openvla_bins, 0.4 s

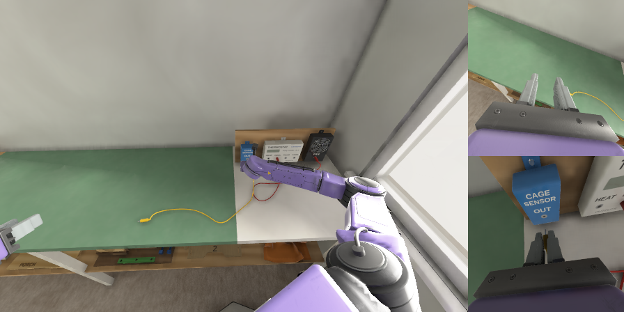R 74 47 827, -3 2 100, 100 -3 3, 12. L -508 164 384, -25 -15 96, 95 -20 22, 34. Base. Head -29 41. Camera 658, 0 -75 -66

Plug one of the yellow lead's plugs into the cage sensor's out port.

128 128 128 128 128 128 0 128 128 128 128 128 128 91 128 128 128 128 128
